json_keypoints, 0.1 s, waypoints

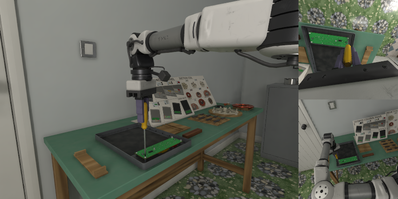R 738 124 158, 0 -1 -100, 9 100 -1, 19. Base. Camera 529 595 299, 36 -92 -16, -93 -37 -2
{"arm": {"points": [738.0, 124.9, 278.0, 736.3, 105.0, 158.2, 739.7, 143.5, 157.9]}, "base": [0.0, 0.0, 0.000]}

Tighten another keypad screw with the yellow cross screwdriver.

{"arm": {"points": [737.8, 125.0, 280.0, 737.2, 109.6, 160.1, 738.8, 139.0, 160.0]}, "base": [-0.1, 0.2, 0.000]}
